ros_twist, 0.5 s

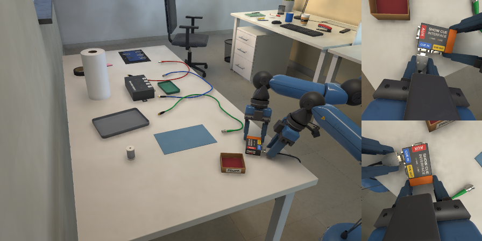R 629 -31 20, -4 34 -94, 99 14 0, 54. L 555 28 26, 39 6 -92, 15 -99 0, 30. Base. Camera 568 894 643, 32 -79 -53, -93 -38 1

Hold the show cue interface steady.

right_twist: {linear: {x: -0.002, y: -0.001, z: 0.000}, angular: {x: 0.00, y: 0.00, z: 0.02}}
right_gripper: {position: 0.045}
left_twist: {linear: {x: 0.015, y: 0.002, z: 0.000}, angular: {x: -0.01, y: -0.01, z: 0.00}}
left_gripper: {position: 0.000}
cmd_vel: {linear: {x: 0.000, y: 0.000}, angular: {z: 0.000}}
